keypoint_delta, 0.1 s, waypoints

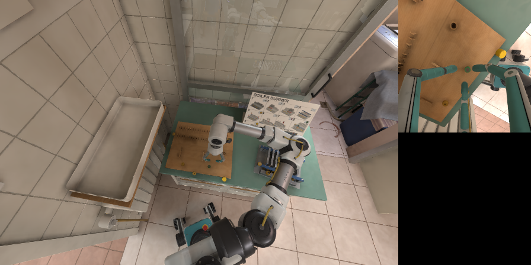R 82 865 322, 1 100 0, -10 0 -99, 37, tips 0 -25 200, 22 13 200, -21 12 200. Base. Camera 992, 0 86 50, 100 0 0

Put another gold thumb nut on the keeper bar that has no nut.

R425500500492501506509500496i500500500m500500500 B500500500
